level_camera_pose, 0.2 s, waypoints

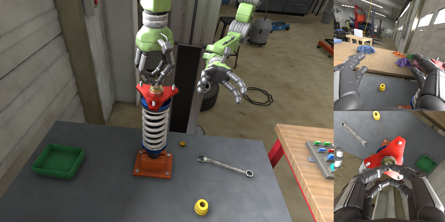R -17 314 508, 0 100 0, -91 0 -42, 5, tips 18 -10 144, 18 11 145, -18 6 142, -18 -5 142. L 194 355 517, -8 1 -100, -98 -17 8, 109, tips 18 62 146, 18 -62 146, -18 -62 147, -18 62 147. Base. Camera 726, 4 65 76, 100 -6 0
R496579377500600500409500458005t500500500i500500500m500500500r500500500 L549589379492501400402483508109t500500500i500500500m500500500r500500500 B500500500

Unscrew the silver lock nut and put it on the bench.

R496579377500600500409500458000t501511495i500480490m500487493r500513493 Li500499500
